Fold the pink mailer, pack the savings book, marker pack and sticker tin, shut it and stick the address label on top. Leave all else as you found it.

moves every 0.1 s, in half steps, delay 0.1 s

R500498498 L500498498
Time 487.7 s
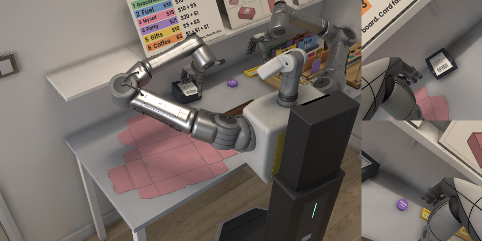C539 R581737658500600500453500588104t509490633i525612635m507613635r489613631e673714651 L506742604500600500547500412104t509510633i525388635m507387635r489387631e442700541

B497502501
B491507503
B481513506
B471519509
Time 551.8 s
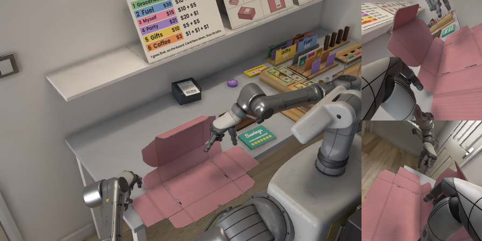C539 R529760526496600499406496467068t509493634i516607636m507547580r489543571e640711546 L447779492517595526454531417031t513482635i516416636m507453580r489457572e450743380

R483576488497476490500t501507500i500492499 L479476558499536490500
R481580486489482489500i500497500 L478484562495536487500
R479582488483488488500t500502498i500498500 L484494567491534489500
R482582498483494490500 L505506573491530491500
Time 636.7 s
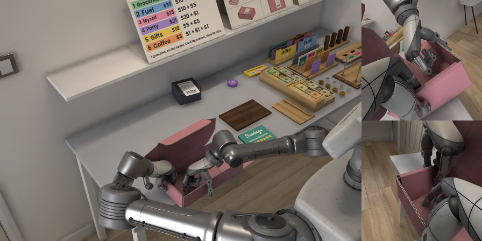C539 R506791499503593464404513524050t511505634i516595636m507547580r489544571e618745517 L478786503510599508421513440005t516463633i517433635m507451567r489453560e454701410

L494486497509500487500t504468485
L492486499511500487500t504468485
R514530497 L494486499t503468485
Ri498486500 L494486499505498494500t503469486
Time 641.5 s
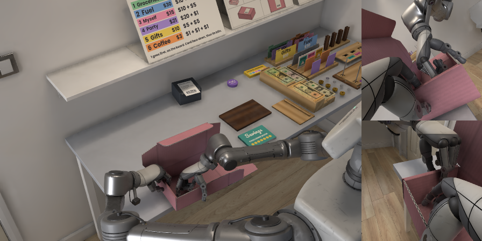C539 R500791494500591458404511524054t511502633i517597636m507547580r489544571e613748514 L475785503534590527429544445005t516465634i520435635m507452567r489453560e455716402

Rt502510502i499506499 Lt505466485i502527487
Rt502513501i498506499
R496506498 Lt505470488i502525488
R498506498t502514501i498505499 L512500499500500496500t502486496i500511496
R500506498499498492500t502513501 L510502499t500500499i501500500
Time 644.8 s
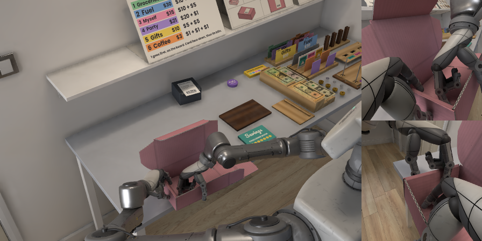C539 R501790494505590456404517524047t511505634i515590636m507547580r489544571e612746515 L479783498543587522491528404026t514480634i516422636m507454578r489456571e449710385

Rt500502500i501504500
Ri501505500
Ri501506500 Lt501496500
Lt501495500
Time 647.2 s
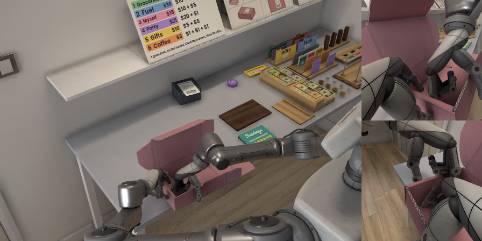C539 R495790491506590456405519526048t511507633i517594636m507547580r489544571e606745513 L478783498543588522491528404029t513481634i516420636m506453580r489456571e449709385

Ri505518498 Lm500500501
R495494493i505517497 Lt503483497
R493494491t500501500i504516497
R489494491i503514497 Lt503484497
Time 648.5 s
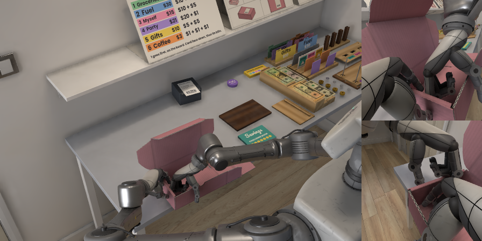C539 R494790490505590456405518526050t511506634i515595636m507547580r489544571e604745513 L478783498543588522491528404025t514478634i516420636m507454581r489456571e449709385

Ri505514498
hold
Ri505515498
hold
R493492489i506515497 L518502504m500499500
R491492489 L518508504
R489492487 L518512504
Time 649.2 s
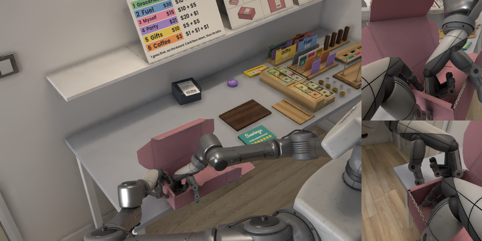C539 R493790490505590456405519526050t511505634i516595635m507547580r489544571e604745513 L478783498543588522491528404025t514478634i516420636m506453580r489456571e449710385

L518516502
Rt500501500i507517498 L518520502m501500501
R489488489 L520526504
Ri508516498 L520530504m501501502
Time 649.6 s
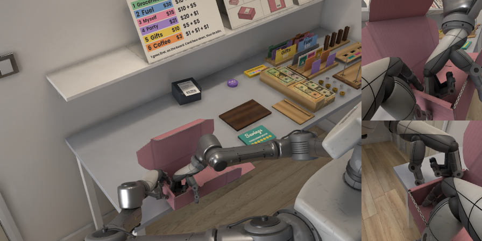C539 R493790490506590456406519527050t511506634i515596635m507547580r489544571e603745512 L478784498542588522490529405026t514478634i516420636m507452578r489456571e449711385

R487490489 L518534502
R485490489i509515498 L518536502
L518538502497498494500
Lm500501503
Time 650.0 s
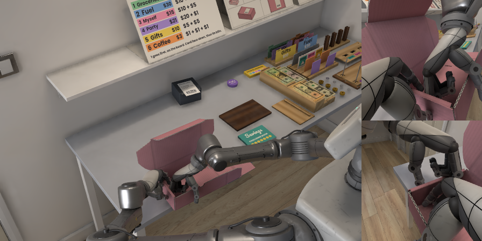C539 R493790490506590456406519527050t511506634i515596635m507547580r489544571e603745512 L478784498541588523490529405026t514478634i516420636m507452578r489456571e450711385

Ri510516498
hold
Ri510516497 Lm500502504
hold
Ri511517497
L520538502m500502505
hold
R487488487i511518497
Lm501501504
Ri512518497
R487490487
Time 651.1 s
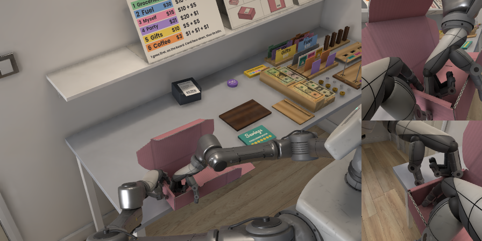C539 R493790490506590456406520528050t511506634i516596635m507547580r489544571e603745512 L478784498541588523490529405025t514478634i516420636m507454579r489456571e450711385

R487496487
R489502487
R489508487
R489512487i511519497 Lm500501504
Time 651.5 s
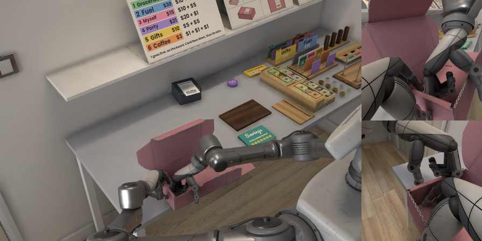C539 R493790490504590457406518528050t511506634i517595635m507547580r489544571e603746512 L478784498541588523490529405025t514478634i516420636m507454580r489456571e450711385

R491516487
R491520487 Lm500501504
R491522487i509520497
R491522487
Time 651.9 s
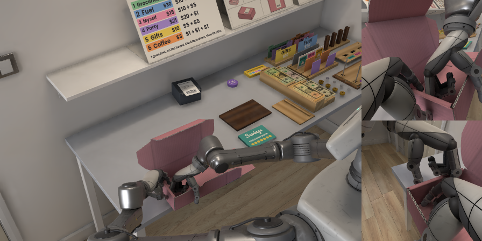C539 R493791491503590457405516528050t511505634i518594636m507547580r489544571e604747511 L478784498541588523490529405025t514478634i516420636m507454580r489456571e450711386

Ri508521496 Lt502486499
Ri507522496
Rt501503500
Ri506523496
R497516490i506524496
R508504497t500503501i505524496
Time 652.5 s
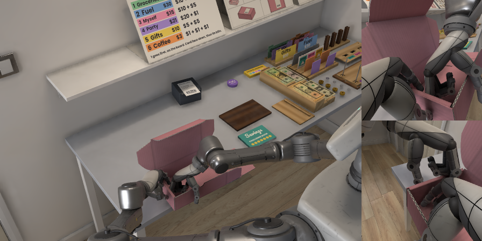C539 R494791491503590457405516528049t511506633i518596636m507547580r489544571e604747512 L478784497541588523491529405024t514477634i516420636m507454581r489456571e450711385

R523484508 Lm500501503
R540456524i504521495 L520538504t502488498m500500502
R551426533t500499500i504512496
R557412535t500498500i500502499 Lt502491498
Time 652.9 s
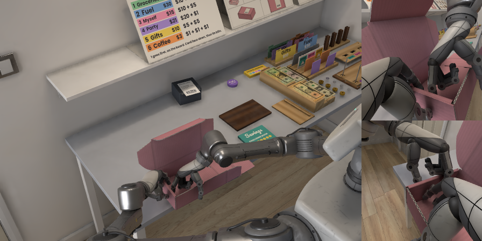C539 R501783494505590457405517525058t512508634i523617632m507547580r489544571e611743517 L478784498542587524491531405018t515471634i516420636m506453581r489456571e450713385

R549414533500498500500t500501500i495490503 Lt501496499
R531434533508502501500t501505500i494482504 Lt500498500
R513462533518504500500t501508500i495480503 Lt500500499
R498486538528506501500t502509500i498483501 Lt500501500m501501501
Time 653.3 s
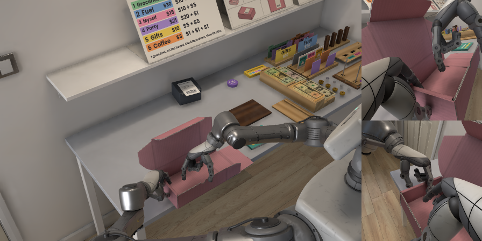C539 R508770502503593463405514528047t512511634i517600635m507547580r489544571e617737523 L478784498542587525492531405018t515471634i516420636m506453581r489456571e450714384

R490502539532508503500t501509500i499487500 Lt500502500
R487508537534510505500t501507500i500489500 Lt499503501m501501501
R487510537536510505500t500501500i500489500 Lt499504501m500501501
R487510537536512505500t500501500i500495500 Lt499504500m500501501
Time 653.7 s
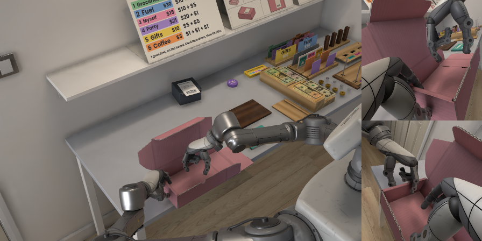C539 R505770511499599486407504537030t514520634i516585635m507547580r489544571e615737523 L479784498542587525492531405021t515474634i516420636m507453580r489456571e450714384

R487514533530508503500t500502500i500495500 Lt499504500
R490528521516502499500t501506500i500495500 Lm500501501
R493540509504494496500t501503500
R493544505498492496500t501504500i500496500
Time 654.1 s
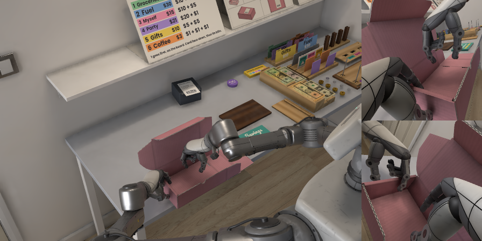C539 R503776516499600499408499539024t514523634i516578635m507547580r489544571e613738521 L478784498542587525492531405025t514478634i516420636m507453580r489456571e450714384

R493542505498492496500t500506499i500494499m500500499
R496540504t500499500i500499500m499500500e494504495
R496536504498496498500t500502500i500498500m499500500
R498532504t500499500i500501500m500500501 Lm501501500
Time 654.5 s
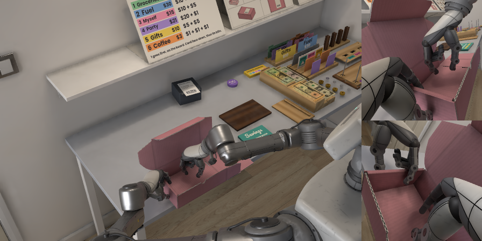C539 R501784516502600498406502535020t514525634i517576635m506547580r489544571e612739520 L478784498542587525492531405025t514478634i516420636m506453580r489456571e450714384

R498530504
R500528504
R498532502 Lm500502501
R500542502
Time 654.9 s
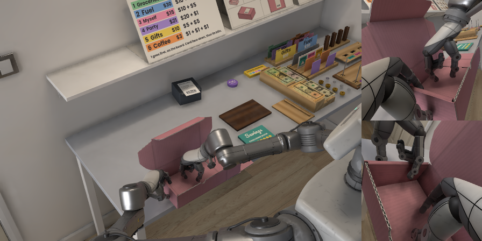C539 R501790517502600498406503534020t515526634i517576635m507547580r489544571e612742519 L479784499542587525492531405025t514478634i516420636m507453580r489456571e450714384

R500540500
R502524500
Ri500504501
R506522501t500506499i500498500m500500499r500500499
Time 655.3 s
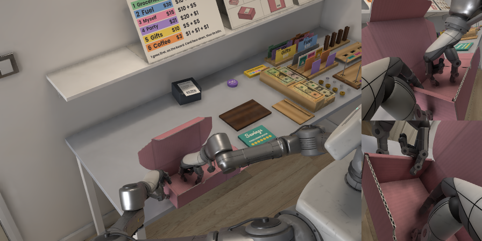C539 R500793517501600498406501534019t515526634i517574634m507547580r489544571e612743517 L479784498542587525492531405025t514478634i516420636m507453580r489456571e450714385

Rt501513498i501491499m500500496r500500497
R504524500t502518496i502486497
R506530501t501516496m500500496r500500497
R508534499t498490502i499504502m500500503r500500503
R512538497i499506503
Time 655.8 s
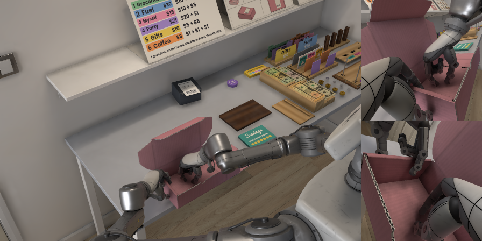C539 R499793517499600499406500534001t517542630i517570633m507547576r489544568e612744517 L479784498542587525492531405025t514478634i516420636m507453580r489456571e450714385

R502502502500500500500i499508503r500500503 L502500502500500500500
R500502504t497487502i499509503 Lm501503500
Rt498489502 L502502504
Ri499507501 Lm500499500
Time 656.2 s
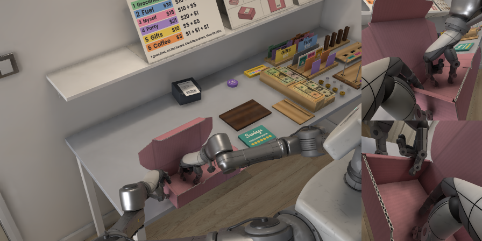C539 R499793517498600499406499534018t515527634i517574635m507547580r489544571e612744517 L478784499542587526492532406024t514478634i516420636m507456580r489456571e450714384

Rt499493501 Lm500499500
R506508501 Lm499499500
R514518499500504498500 Lm499499500
R524530500502510496500
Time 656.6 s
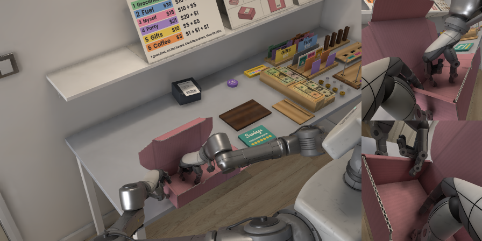C539 R499793517498600499406499535022t514525634i516578636m507547580r489544571e612744517 L478784499542587525492532405024t514478634i516420636m507454580r489456571e450714384

R524532500t499496501 Lm500499501
R520532502i499500500 Lm500499501
Ri499497500
Rt498491501i499495500
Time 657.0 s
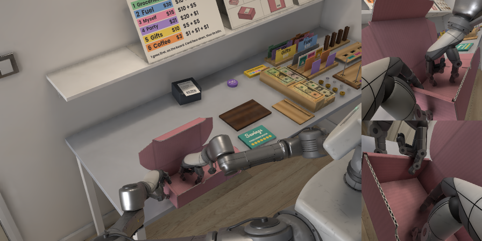C539 R501793517498600500407498537020t515529634i516583636m507547580r489544571e614745516 L479784498542587525492532405025t514478634i516420636m507453580r489456571e450714384

Ri499493500 L500498502m500499501
Rt498490501i499492499 L500474500
Rt498490501i499492499 L498444496t500499500i500502500
Rt498490502i499491499 L491430493504504502500t501496500i500505500
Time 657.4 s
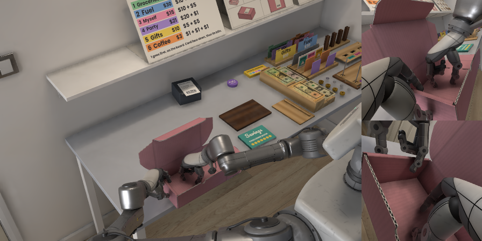C539 R500793517498600500407498537021t515527633i516581636m507547580r489544571e614745516 L478779498542587525492531405025t514478634i516420636m507453581r489456571e449709383

Ri500490499 L485436491507510507500t501492499i501508499m500500499r500500499
R514532503t498489502i501490499 L475460490513518509500t500499500i500501500r500500501
R514532503t498488502i501489499 L467482491519524512500t500499500i500501500
R518532496i501488499 L461498492521528514500t501491498i501510498m500500499r500500499
